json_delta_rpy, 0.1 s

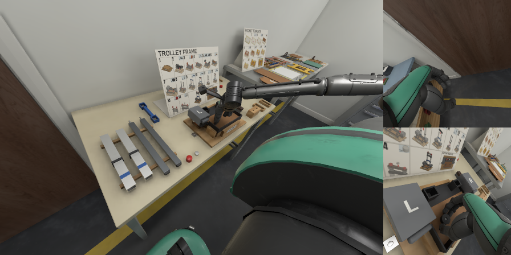R 392 -493 826, 0 -1 -100, 49 -87 1, 24, tips 15 28 124, 23 69 125, 6 67 125, -9 41 57, -22 41 51. L 391 498 929, 0 0 -100, -90 -44 0, 31, tips 15 -24 125, 24 -70 125, 6 -70 125, -10 -40 66, -21 -39 60. Base. Head -42 34. Camera 169 -58 1199, 46 -55 -69, -65 -74 16

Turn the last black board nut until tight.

{"right": {"position": {"x": -0.7, "y": 0.2, "z": -0.1}, "rotation": {"roll": 0.6, "pitch": 0.3, "yaw": 11.6}, "grip": 0.27, "thumb": {"thumb_x": 0.4, "thumb_y": -1.7, "thumb_z": 0.0}}}
